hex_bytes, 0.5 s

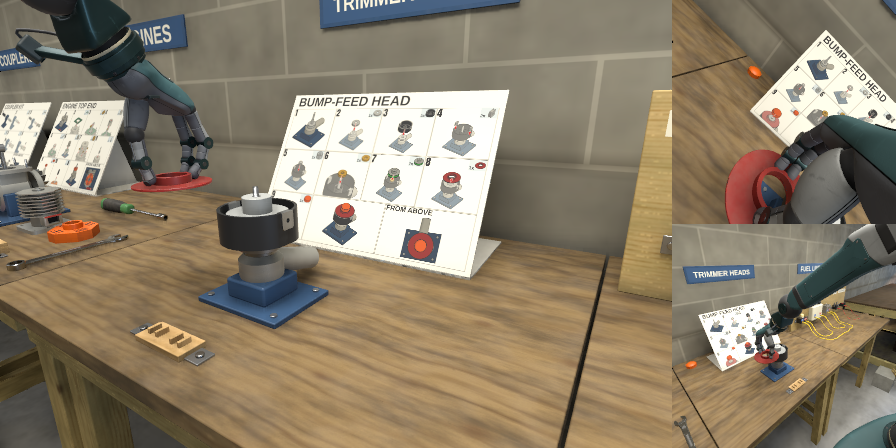R -218 88 556, -1 100 0, 55 1 84, 42, tips 15 17 124, 21 74 125, 4 75 125. Base. Camera 263, -1 29 96, 100 2 0

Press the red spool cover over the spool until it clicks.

3C7A047967FA8009EAB62800800800800800800800800800800800800
